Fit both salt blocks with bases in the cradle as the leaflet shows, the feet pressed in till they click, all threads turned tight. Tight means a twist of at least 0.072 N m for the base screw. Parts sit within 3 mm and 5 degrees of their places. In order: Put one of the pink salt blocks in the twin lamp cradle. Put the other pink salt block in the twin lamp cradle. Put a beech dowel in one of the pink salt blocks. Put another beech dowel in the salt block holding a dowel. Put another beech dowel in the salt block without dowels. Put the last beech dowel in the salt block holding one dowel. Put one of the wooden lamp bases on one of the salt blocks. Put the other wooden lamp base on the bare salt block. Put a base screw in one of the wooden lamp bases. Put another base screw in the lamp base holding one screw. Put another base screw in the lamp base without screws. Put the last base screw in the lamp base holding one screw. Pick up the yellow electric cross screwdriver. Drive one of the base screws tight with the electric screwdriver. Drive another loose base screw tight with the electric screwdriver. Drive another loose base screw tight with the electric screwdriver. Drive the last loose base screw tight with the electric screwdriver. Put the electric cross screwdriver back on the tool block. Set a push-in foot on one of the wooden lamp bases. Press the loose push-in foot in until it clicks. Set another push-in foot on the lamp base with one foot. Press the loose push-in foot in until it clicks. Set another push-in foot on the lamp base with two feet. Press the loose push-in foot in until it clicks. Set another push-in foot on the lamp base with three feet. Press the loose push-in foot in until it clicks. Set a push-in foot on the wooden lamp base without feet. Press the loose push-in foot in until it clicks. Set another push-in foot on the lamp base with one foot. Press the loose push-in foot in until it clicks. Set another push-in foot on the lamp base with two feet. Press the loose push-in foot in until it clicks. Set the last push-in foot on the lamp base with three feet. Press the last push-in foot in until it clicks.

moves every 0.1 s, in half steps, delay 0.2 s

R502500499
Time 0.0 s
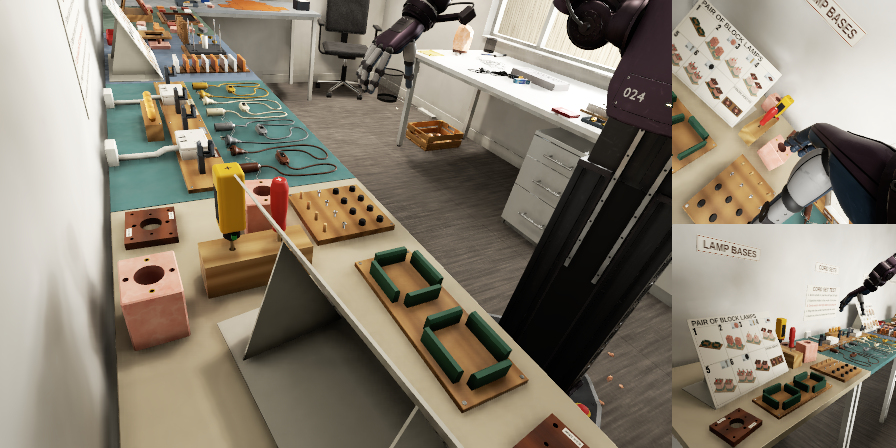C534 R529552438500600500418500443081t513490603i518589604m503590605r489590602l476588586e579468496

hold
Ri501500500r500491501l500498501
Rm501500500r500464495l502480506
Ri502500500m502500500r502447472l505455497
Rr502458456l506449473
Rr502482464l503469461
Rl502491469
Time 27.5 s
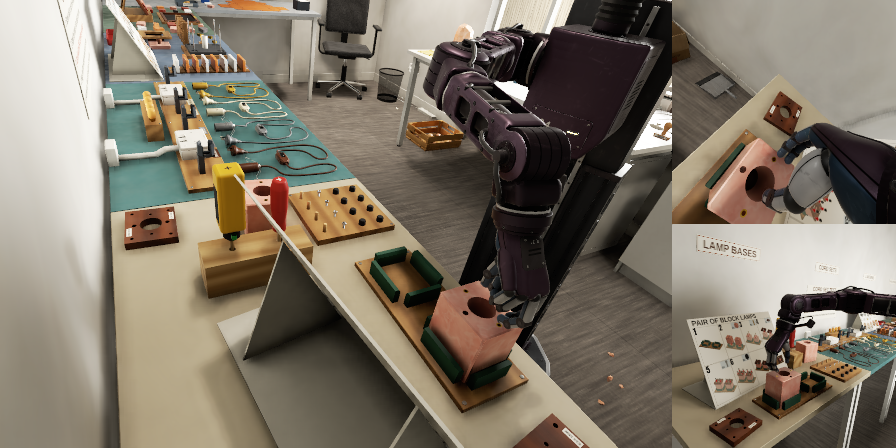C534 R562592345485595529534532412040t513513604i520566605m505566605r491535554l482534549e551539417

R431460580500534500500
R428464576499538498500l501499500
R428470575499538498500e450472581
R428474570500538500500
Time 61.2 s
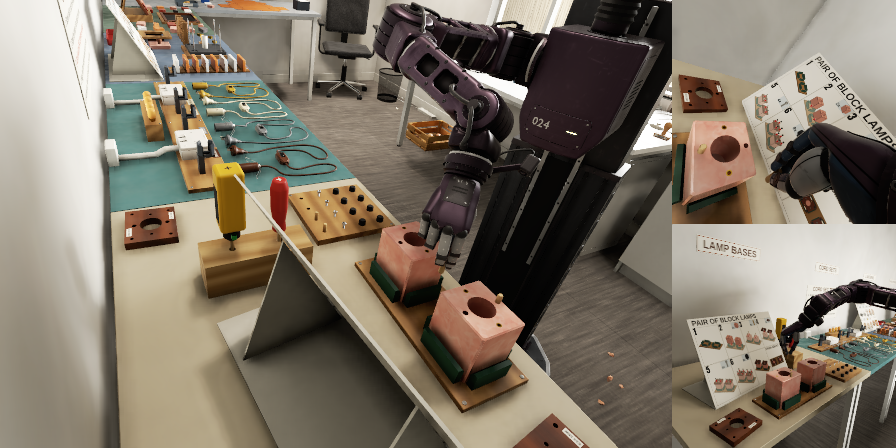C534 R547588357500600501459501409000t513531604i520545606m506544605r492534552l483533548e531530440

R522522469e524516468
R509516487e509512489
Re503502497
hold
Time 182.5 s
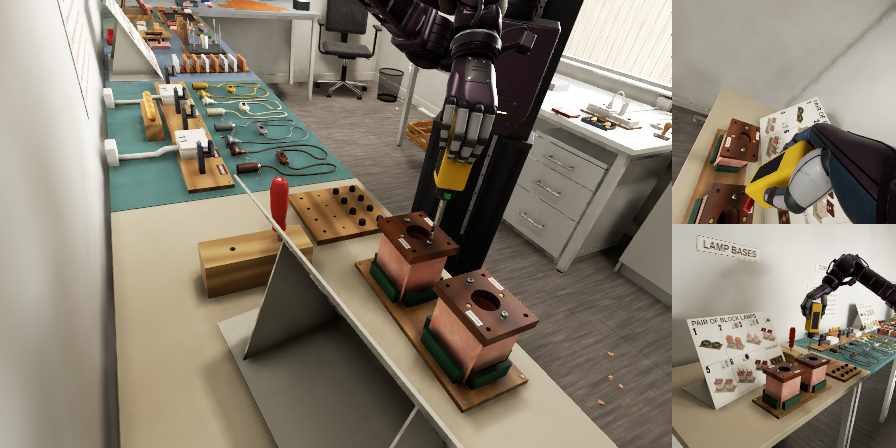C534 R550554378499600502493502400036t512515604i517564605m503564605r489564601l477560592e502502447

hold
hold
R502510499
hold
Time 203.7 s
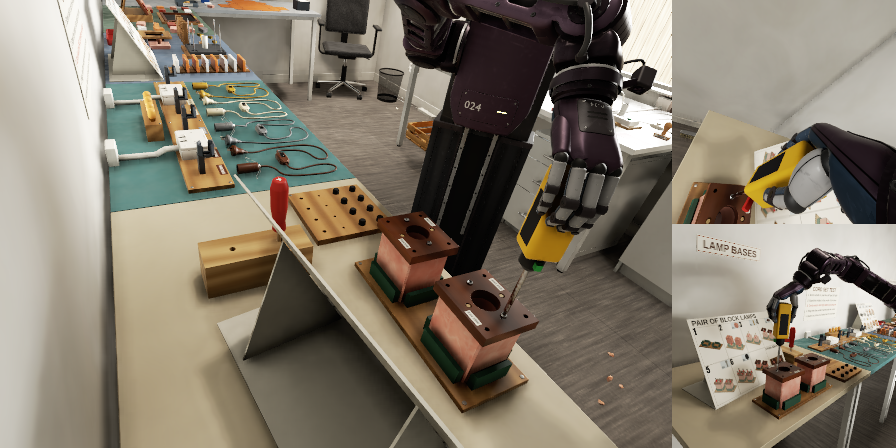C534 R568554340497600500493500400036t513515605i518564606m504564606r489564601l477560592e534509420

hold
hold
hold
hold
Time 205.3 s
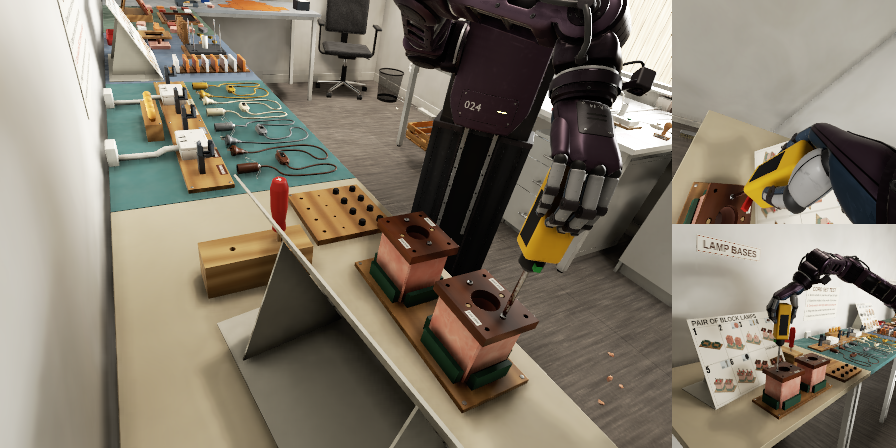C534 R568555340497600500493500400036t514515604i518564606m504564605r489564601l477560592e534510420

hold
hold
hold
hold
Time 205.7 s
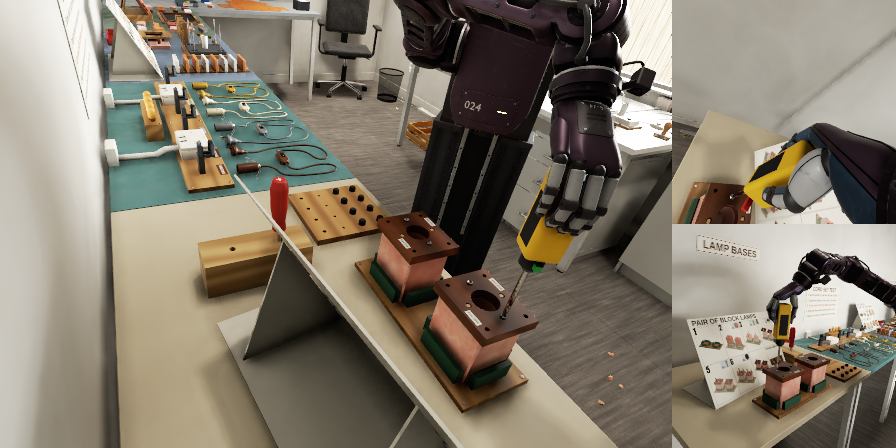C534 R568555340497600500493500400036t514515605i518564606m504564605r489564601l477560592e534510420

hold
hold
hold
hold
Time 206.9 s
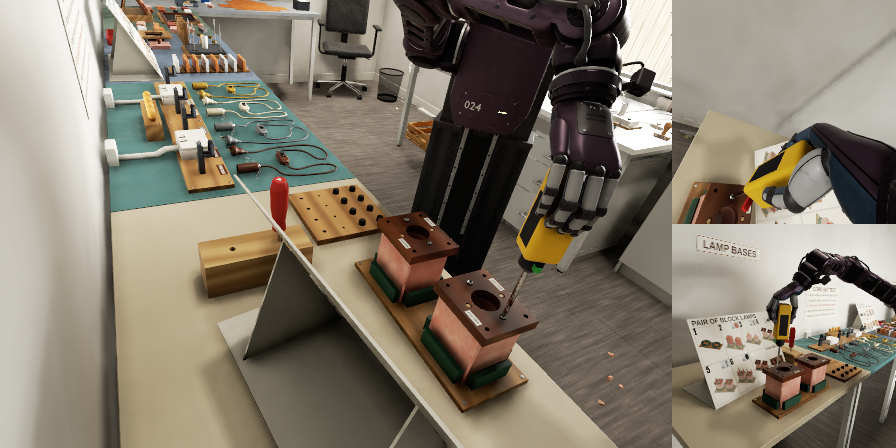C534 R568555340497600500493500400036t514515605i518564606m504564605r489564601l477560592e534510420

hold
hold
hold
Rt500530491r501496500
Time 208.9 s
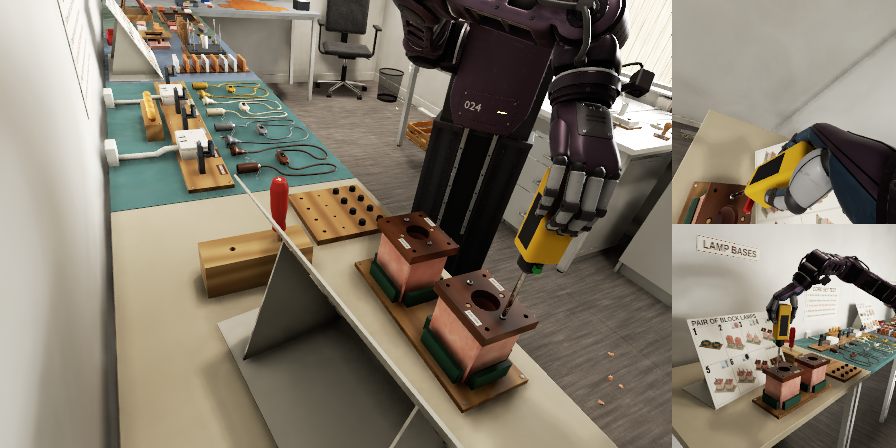C534 R568555340497600500493500400036t511515604i518563606m504564605r490565602l477560592e534510420

hold
Rt507530491
hold
hold
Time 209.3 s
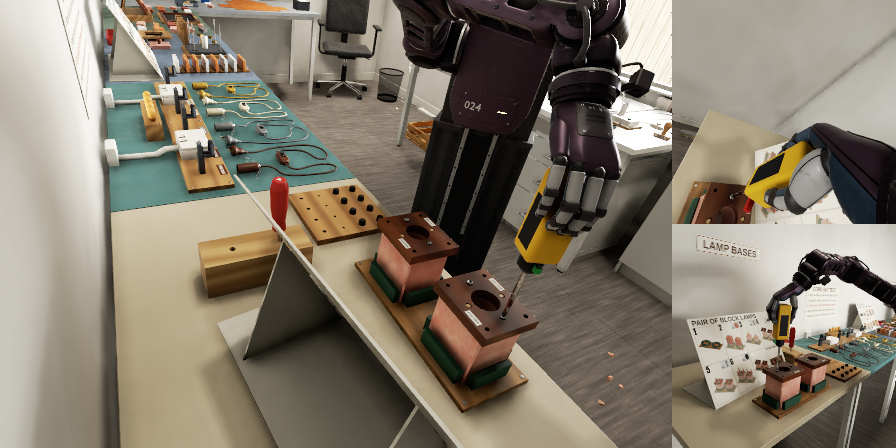C534 R568555340497600500494500400037t511515604i518563606m504564605r490565602l477560592e534510420

hold
Rt508531490
hold
hold
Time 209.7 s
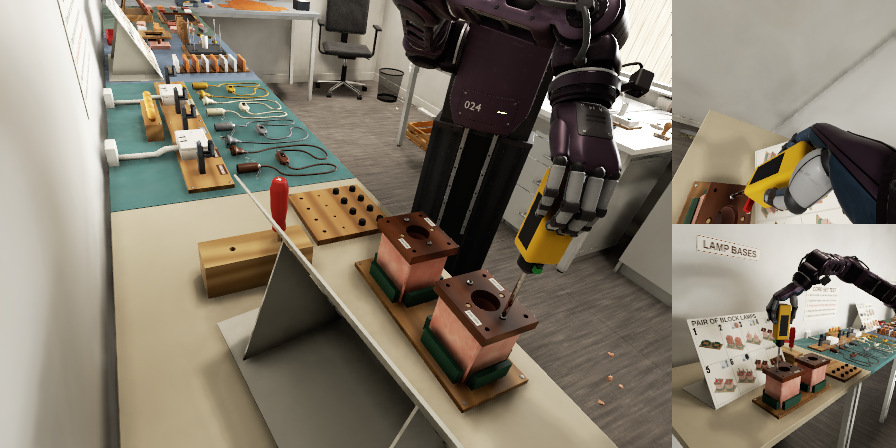C534 R568555340497600500494500400037t512515604i518563606m504564605r490565602l477560592e533510420

R502498501
R502492501500500500500
R502492501500490500500
R501492504500476500500
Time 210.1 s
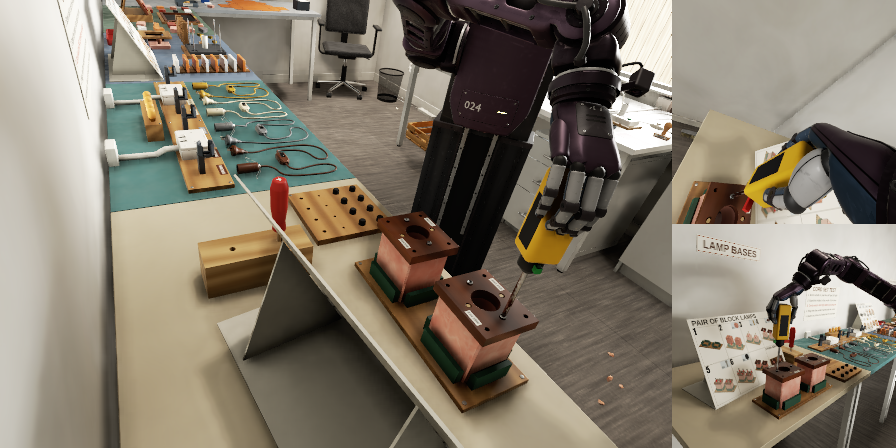C534 R568555340497600500494500400037t513515604i518563606m504564605r490565601l477560592e534510420

R502492506500470500500
R502492506500468500500
R502492506500468500500t501529490i499483496r499495499
R504494505500468500500
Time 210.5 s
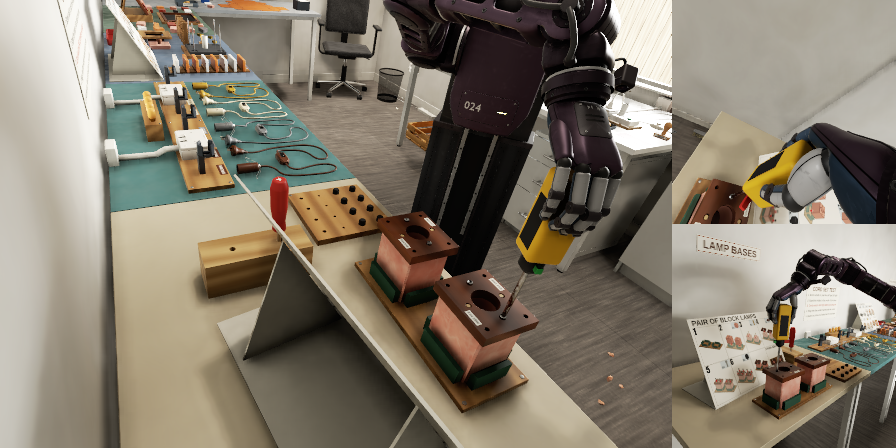C534 R567555340497600500510501401036t518516604i518565606m504564605r490563601l477560592e531511421

R503498503500480500500t498529491
hold
Rt497529490r501496500
hold
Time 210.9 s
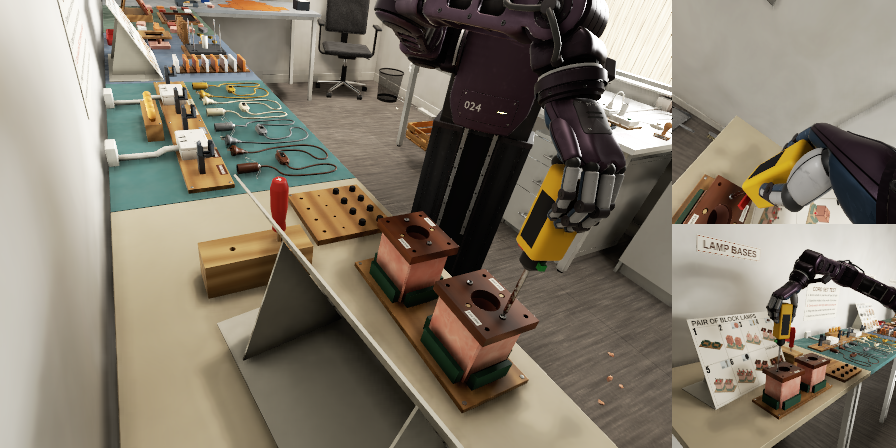C534 R568554341497600500527500404036t519516604i516565606m503563605r489562601l477560592e528514421

Rt496529490i501483496
R501492502
R497478505
R488468516500498500500t497529491r501495499
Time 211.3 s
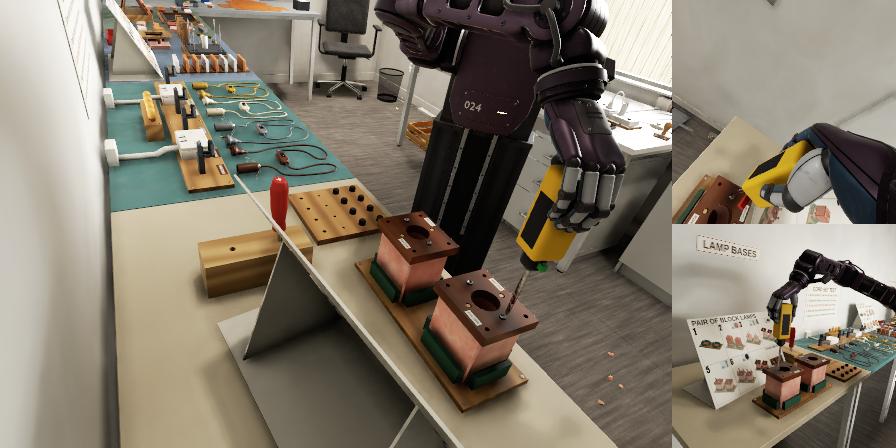C534 R568554341497600500527501404036t517515604i517564606m503563605r489562602l477560592e528514421

R473468530e465478524
R450470545500498500500e441476540
R427474558500498500500t497530491i500485497e424480553
R410478563500496500500e412490562
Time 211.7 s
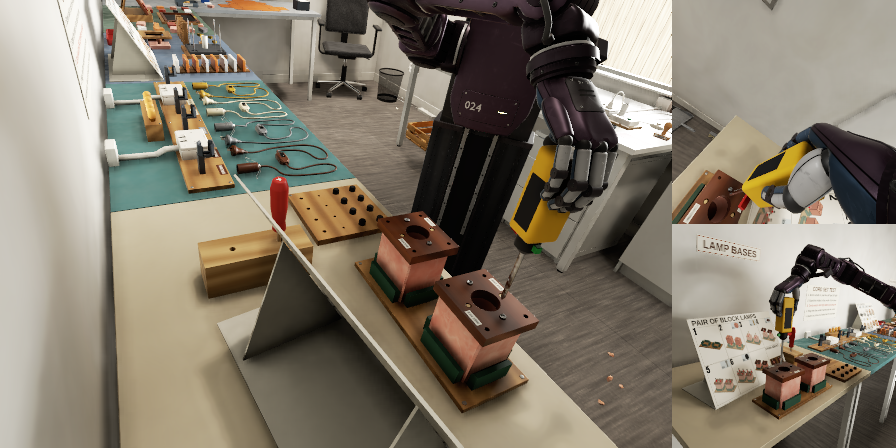C534 R564549344497600499528500404036t515515604i518564605m504563605r490563602l477560592e524512423

R400482564500496500500e413500566
R398484560500494500500e420506568
R397490556e427512566
R394494553502494501500e435518564
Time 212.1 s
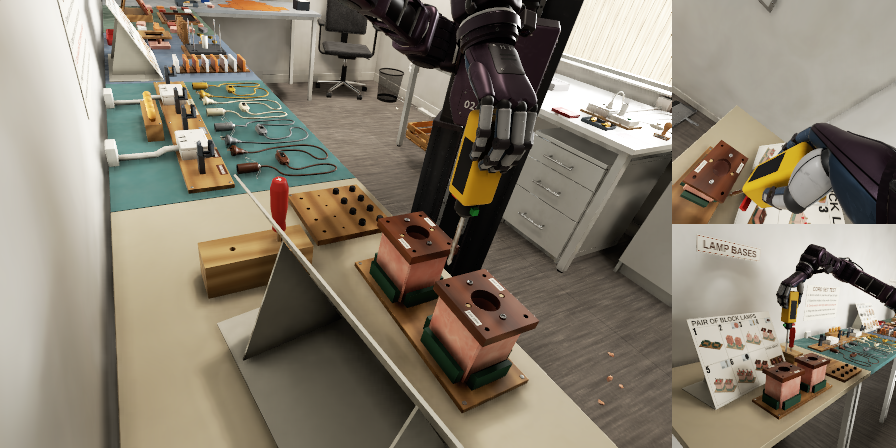C534 R545545356497600499530500405036t513514605i518563605m504563605r490563602l477560592e508509435

R393498549502494501500e443522562
R392500545500494500500e448526560
R392502543500494500500e456526556
R391504541e463526552
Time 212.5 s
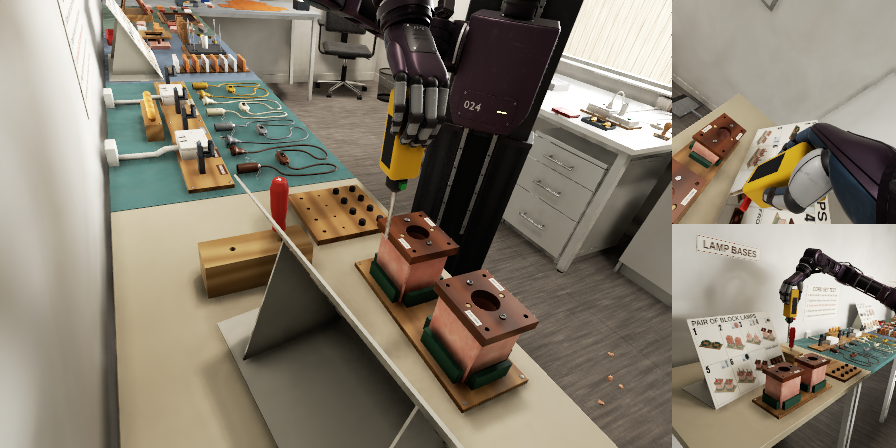C534 R524545367497600499534500406036t513514605i518563605m504563605r490563602l477560592e495513448

R390508537501494502500e470526542
R391512535501494502500e475526538
R390518531500494500500e480526526
R392524529500496500500e485526521
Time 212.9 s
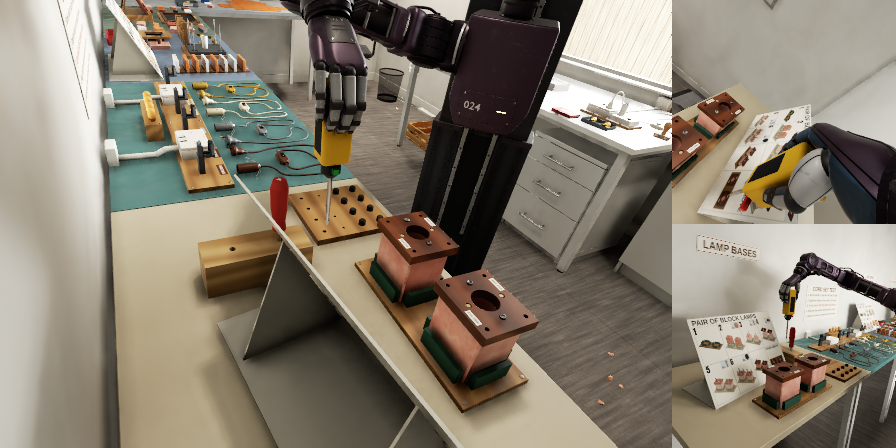C534 R501547375497600499538500407036t513514605i518563605m504563605r490563602l477560592e487518459

R393532526501496502500e489528513
R400542522501496502500e493530504
R412554519e495530497
R433560515501498502500e496528493
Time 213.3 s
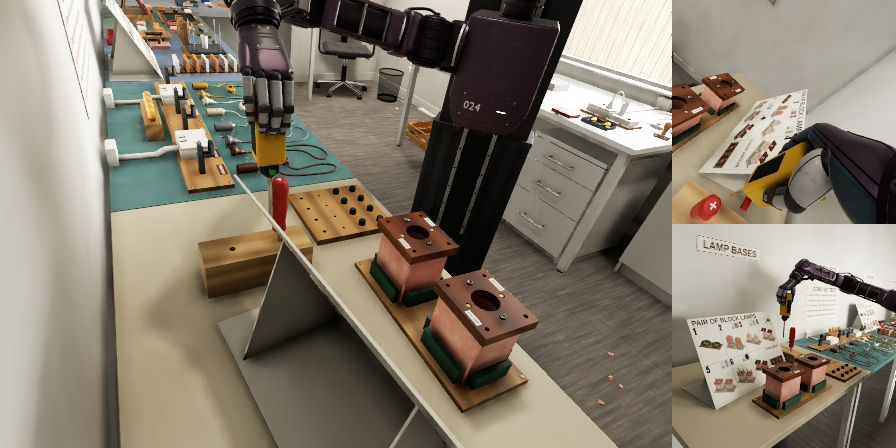C534 R479553380497600499541500409036t513514605i518563605m504563605r490563602l477560592e483524464

R463556508501498502500
R485542504
hold
R502502501t501531490r500494498
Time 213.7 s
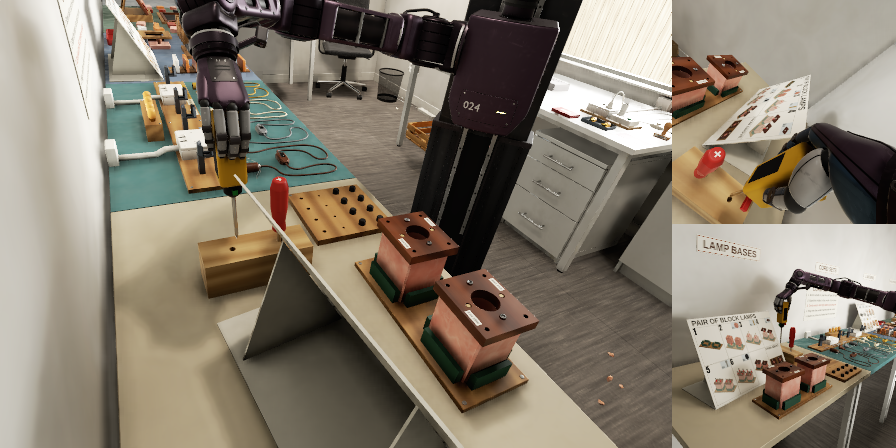C534 R467565383497600499542500409036t513514605i518563605m504563605r490563602l477560592e483530463

hold
hold
hold
hold
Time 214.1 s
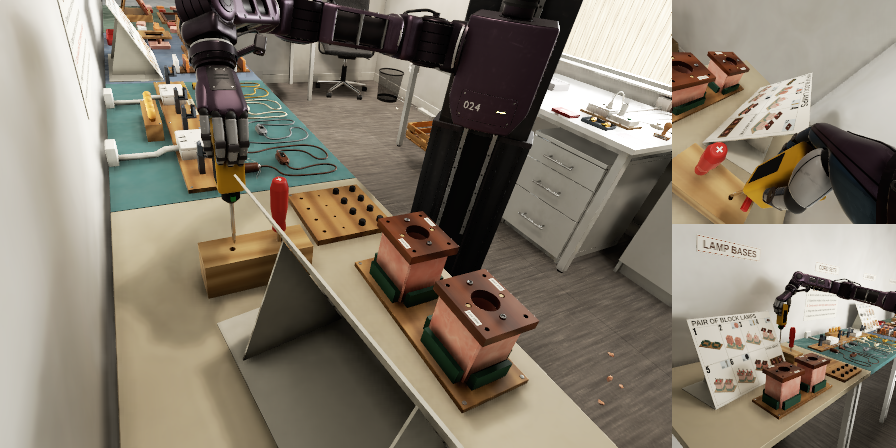C534 R466566383497600499542500409036t513514605i518563605m504564605r489563601l477560592e482531463

R504494501
hold
hold
R504496501
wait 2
R504504501499500502500
R504512501
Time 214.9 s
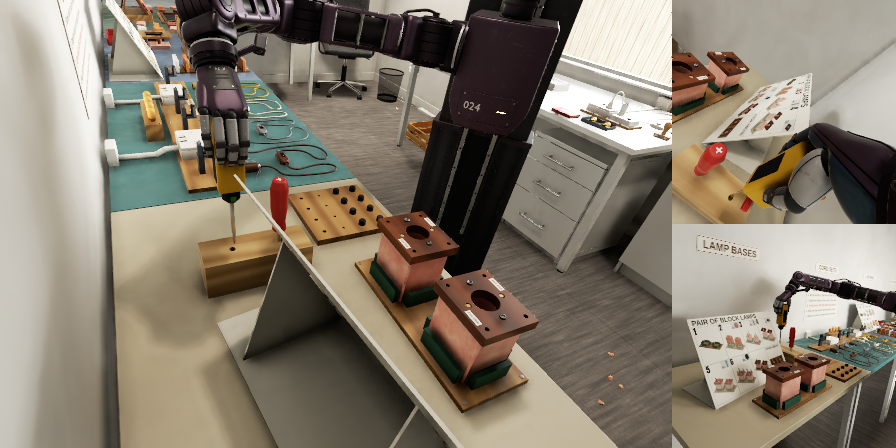C534 R467566383497600499542500409036t513514605i518563605m504564605r489563601l477560592e482531463

R502516501
R502514501
hold
hold
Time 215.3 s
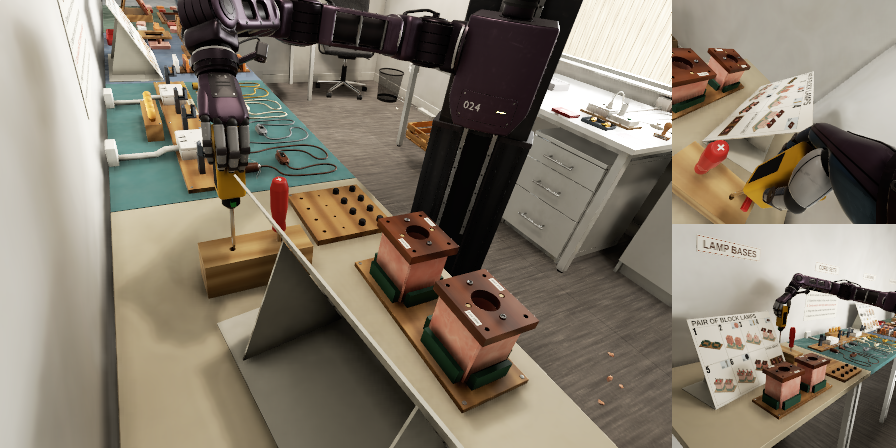C534 R467569382496600498542500409036t513514605i518563605m504564605r489563601l477560592e482532463

hold
R502516501
R502536501
R502550501
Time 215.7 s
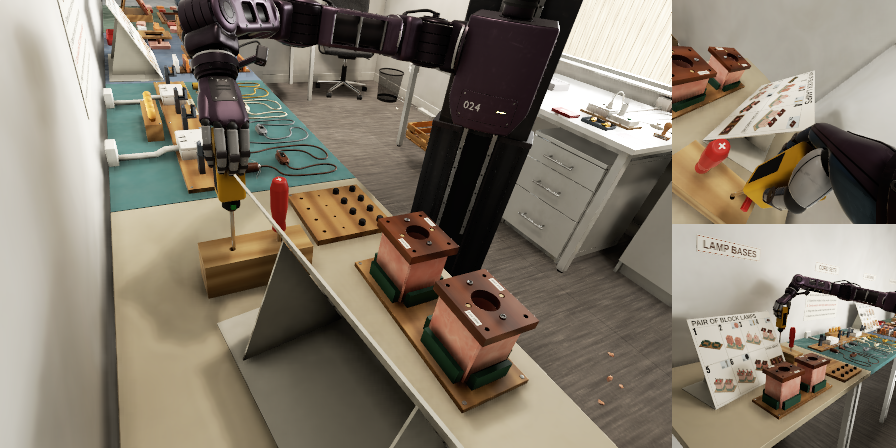C534 R467570382496600498542500409036t513514605i518563605m504564605r489563601l477560592e482533464

R503562503
R498578501t504530491i499485496r500497500
R496554495500500500500
R502520501
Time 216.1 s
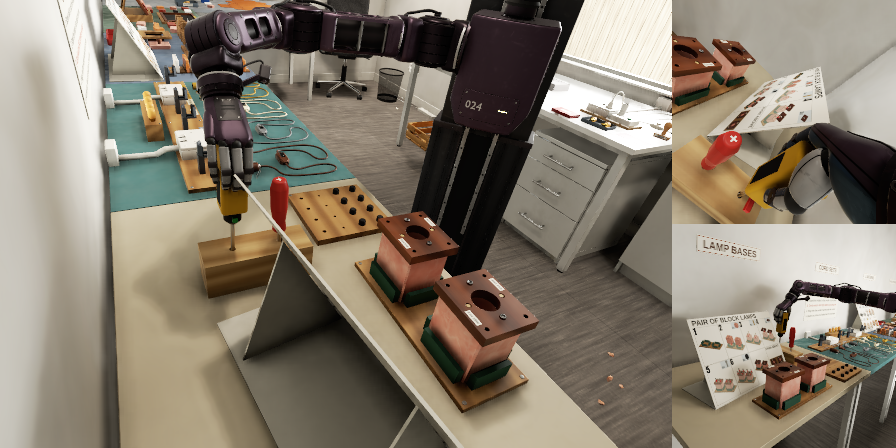C534 R467580383496600498542500409036t512514604i518563605m504564605r489564601l477560592e482536464

hold
hold
Rt501530491
hold
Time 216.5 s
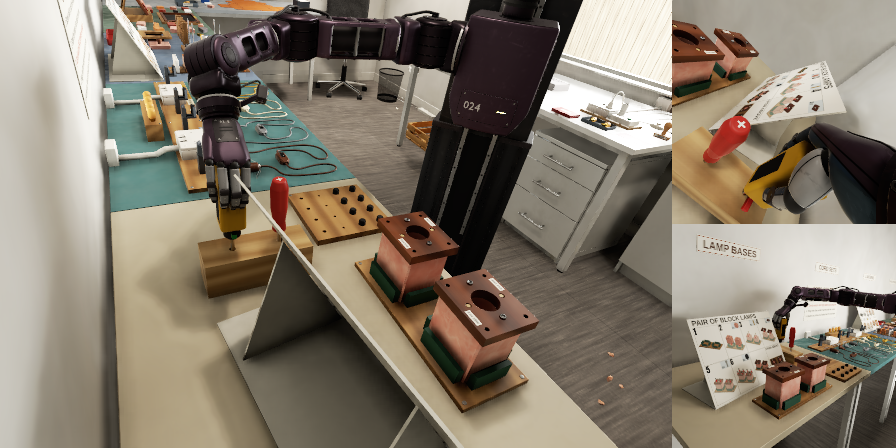C534 R467585382496600498542500409036t513515604i517563605m504564605r489564602l477560592e481540464

R504498501t500516497i500492499m500495499r500498500
Rt501500500i500499500m500499500r500499500
Rt500498500i500502500m500502500r500502500l500502500
Rt500497500i500504500m500504500r500505500l500505500
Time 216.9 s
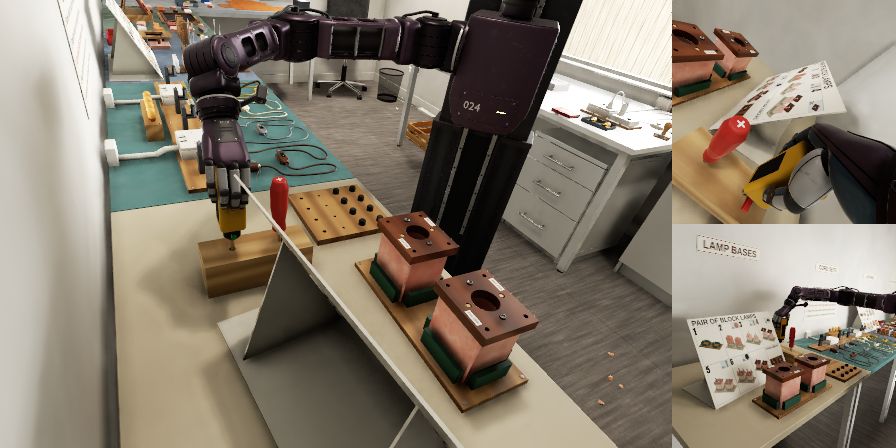C534 R467585382496600498542500409037t513514605i517564605m503564605r489564602l477560592e481540464

Rt500490499i500511500m500511500r500511500l500513500
Rt499487500i500514500m500513500r500511500l500517499
Rt499491500i500508500m500508500r500508500
hold
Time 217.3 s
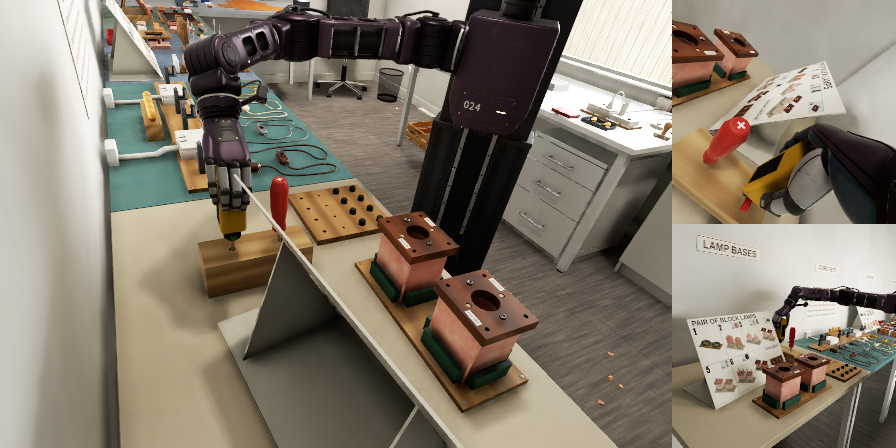C534 R467585382496600498542500409053t513507604i517572606m503572605r489572602l476570592e481540464

Rt500501500
R502498501t500501500
R502486501
R502468501
R502448501e501470498
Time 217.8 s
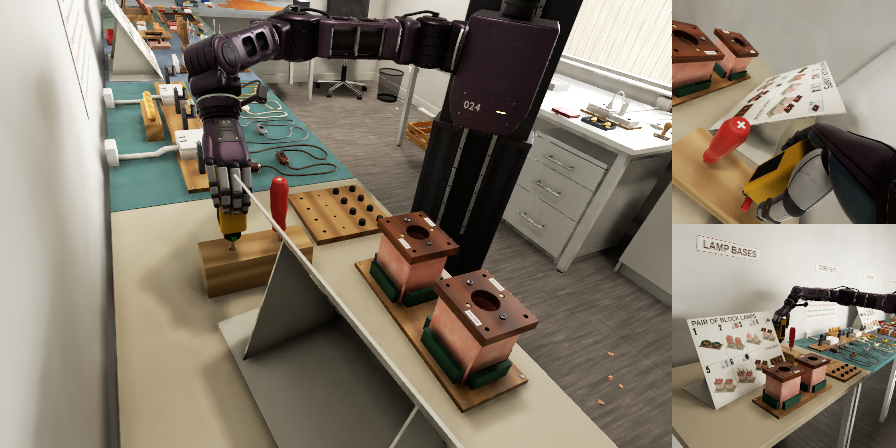C534 R467585382496600498542500409063t512501605i517577605m503577605r489577602l476579590e481540464

R502434501
R502428501
R504426501
R504432501
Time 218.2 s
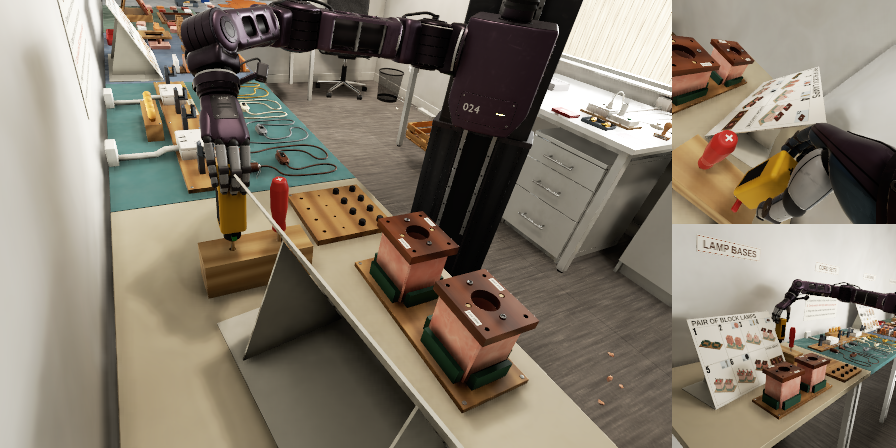C534 R467574382496600498542500409063t512501605i517577605m503577605r489577602l476579590e482535464

R502444501
R502462501
hold
hold
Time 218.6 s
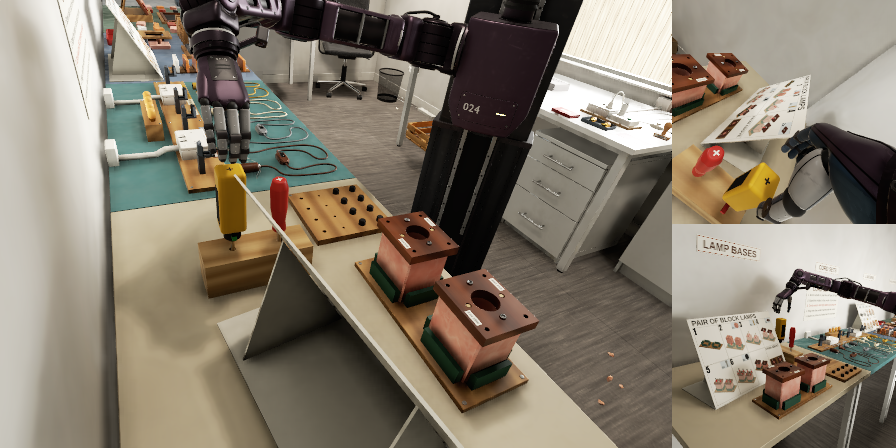C534 R467562383496600498542500409063t512501605i517577605m503577605r489577602l476579590e483530463

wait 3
Ri501501500
Rt500497500i501504500m500502500r500494500l501499500
R502498501t500493500i502508500m501506500r501474492l502484503
Rt500490499i502509499m502510500r502459472l505462492
Rt500491499i501507499m502510500r502466459l505458470
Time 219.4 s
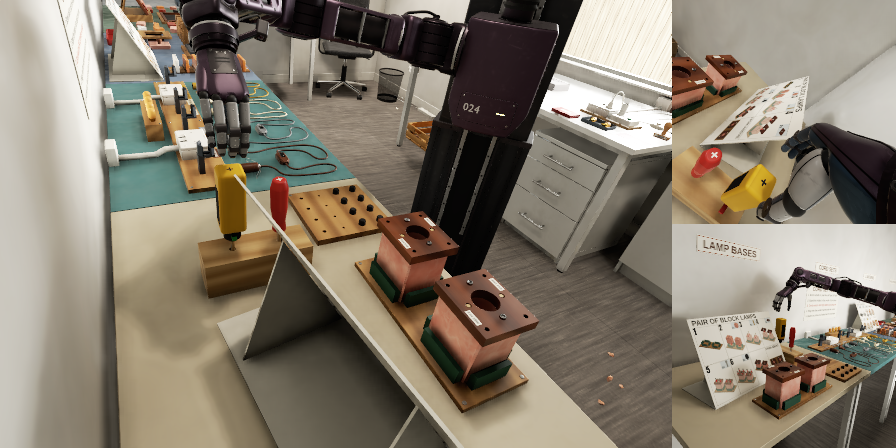C534 R467561382496600498542500409065t512501605i518579606m503577605r489576602l477578591e483529462

Rr502484467l503475457
hold
Rl499503489
Rr500501496l500501497
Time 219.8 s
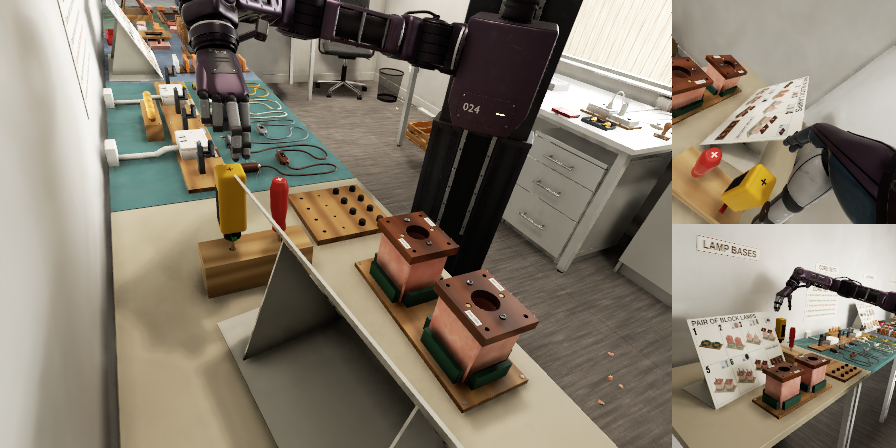C534 R467561383496600498542500409081t512490603i520589604m505588606r491534567l482532572e483529462

Rl500500498 B499502498
B498510492
B496520483
B495531473
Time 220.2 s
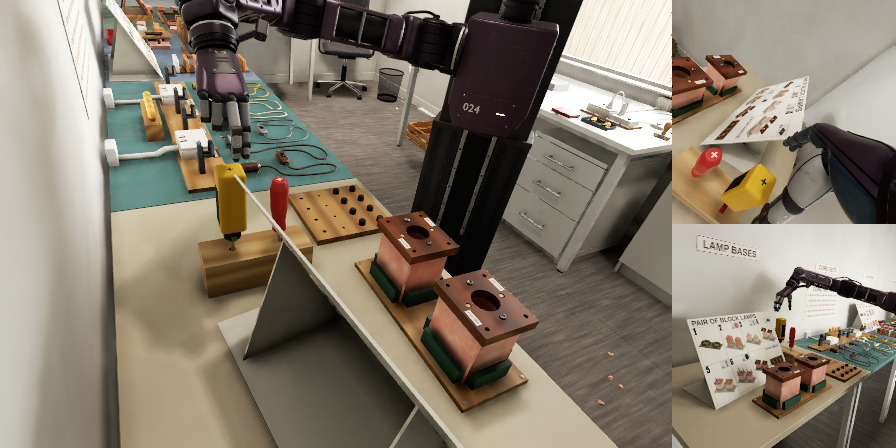C534 R467561383496600498542500409081t512489603i519588605m505589605r492534556l482533551e483529463

B493540465
B492548458
B491555453
B490560449
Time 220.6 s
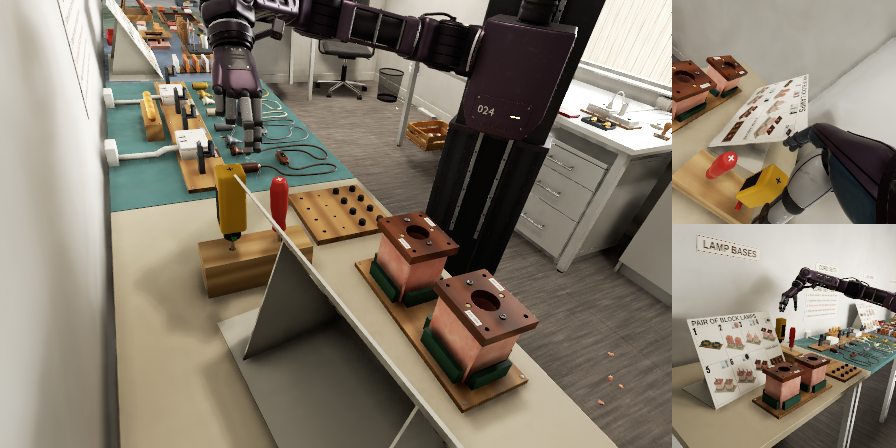C534 R471561390496600499535500406081t512489603i519588605m505589605r492534556l482533550e494529468

B489564445
B489567443
B490565444
B490563445
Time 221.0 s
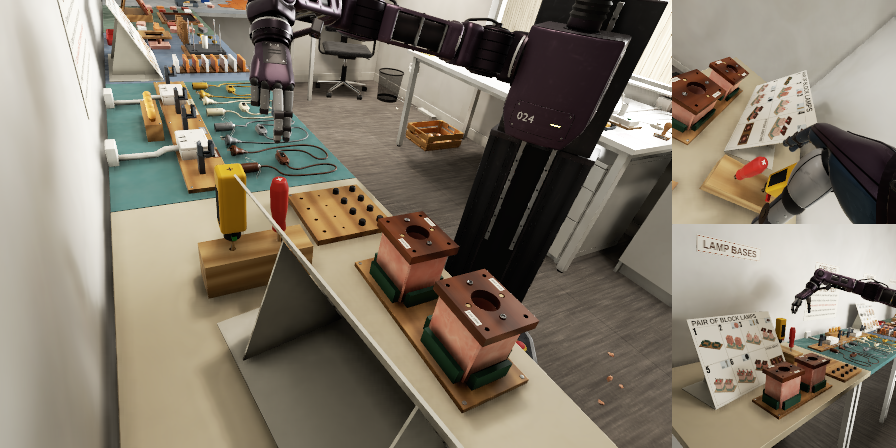C534 R483561403496600499520500402081t512489603i519588605m505589605r492534556l482533550e517529477

B491560448
B491555453
B492547459
B493540465
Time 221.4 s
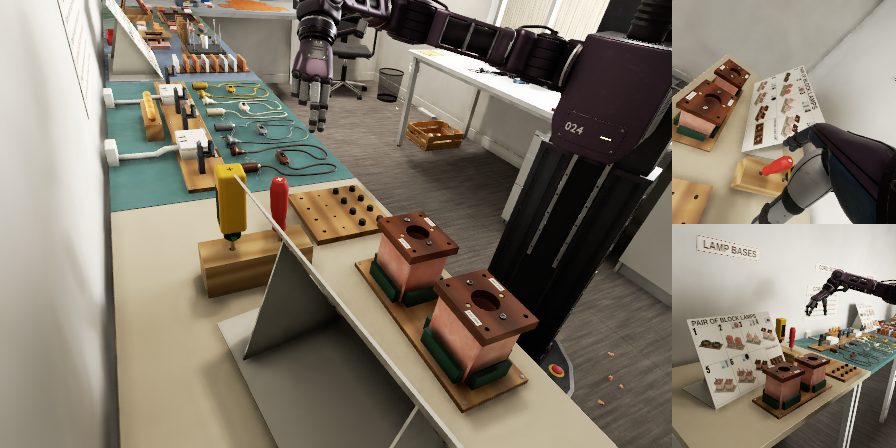C534 R497561415495600500504500400081t512489603i519588605m505589605r492534556l482533550e543529483

B495530474
B496520483
B498509492
hold
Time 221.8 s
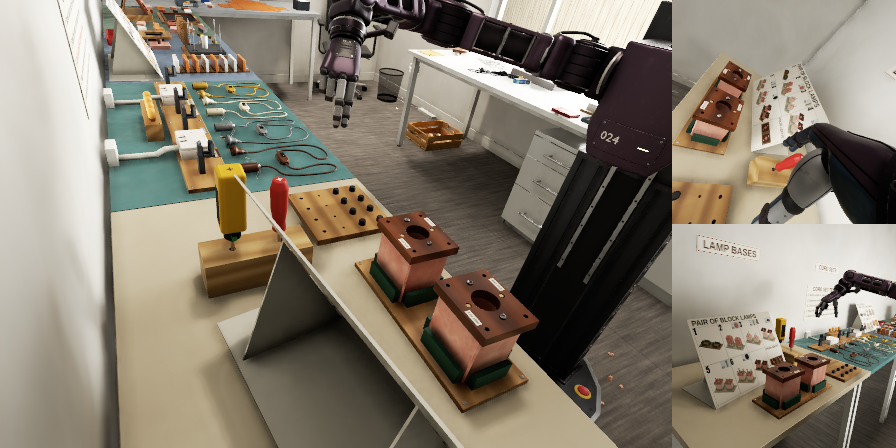C534 R508561422495600501493500400081t512489603i519588605m505589605r492534556l482533550e560529484

hold
hold
hold
hold
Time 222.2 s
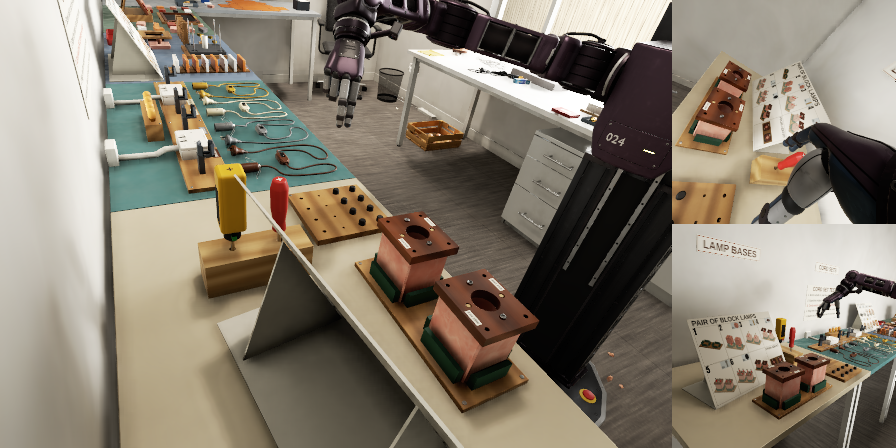C534 R508561423496600501492500400081t512489603i519588605m505589605r492534556l482533550e563529484

hold
hold
R508516523500502500500t500506502i500497501m500497500
R515536546500506500500t500516502i500488501m500488500
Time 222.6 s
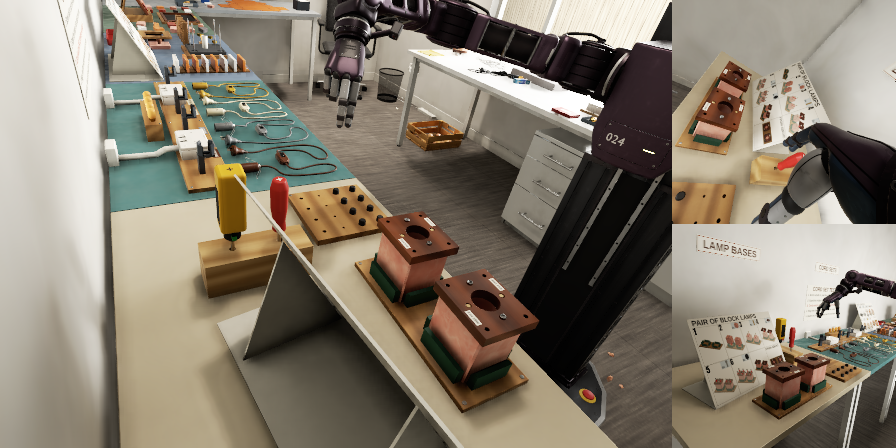C534 R509561422495600501492500400081t512489603i519588605m505589605r492534556l482533550e562529484

R522556571499510498500t500515501
R525568582499514498500i501491499m500489500
R526576584499516498500t500507499i501492499m500488500
R526578584499518498500t500511500i500490500m500488500
